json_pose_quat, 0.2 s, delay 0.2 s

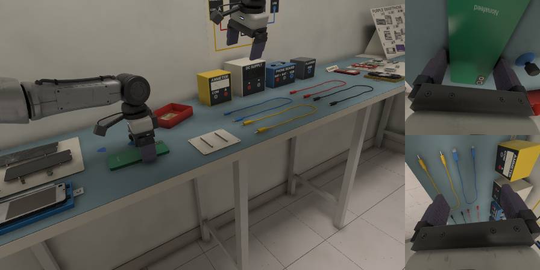R 362 -180 1088, 34 6 -94, 88 32 34, 94. L 283 156 866, 0 0 -100, 98 19 0, 86. Base. Camera -333 115 1193, 87 -18 -45, -25 -96 -9
{"right": {"position": [0.362, -0.180, 1.088], "rotation": [0.123, 0.569, 0.804, 0.124], "gripper": 0.094}, "left": {"position": [0.283, 0.156, 0.866], "rotation": [0.001, -0.634, -0.773, 0.001], "gripper": 0.086}, "base": [0.000, 0.000, 0.000]}

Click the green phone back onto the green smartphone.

{"right": {"position": [0.362, -0.180, 1.089]}, "left": {"position": [0.283, 0.156, 0.872], "gripper": 0.092}}
